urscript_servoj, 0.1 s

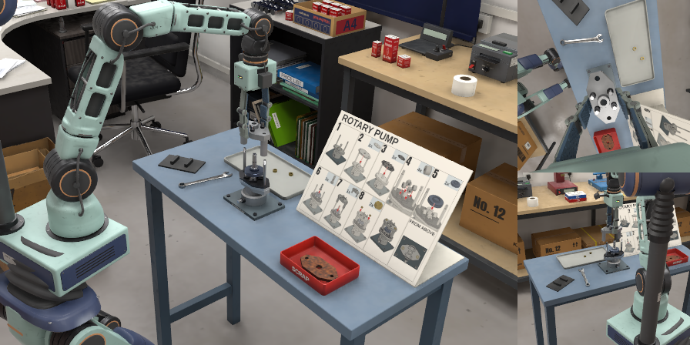R joints 26 18 3 84 -1 78 -98, 483 -199 232, 0 0 -100, 97 -25 0, 53. Torso joints 285. Base. Camera -782 -1147 981, 70 52 -49, 60 -80 2
servoj([0.4547, 0.3190, 0.0500, 1.4616, -0.0120, 1.3621, -1.7186])
rq_move(156)
set_torso([0.285])
set_base([0.000, 0.000, 0.0000])

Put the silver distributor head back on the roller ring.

servoj([0.4756, 0.3066, 0.0439, 1.4833, -0.0088, 1.3522, -1.7499])
rq_move(178)
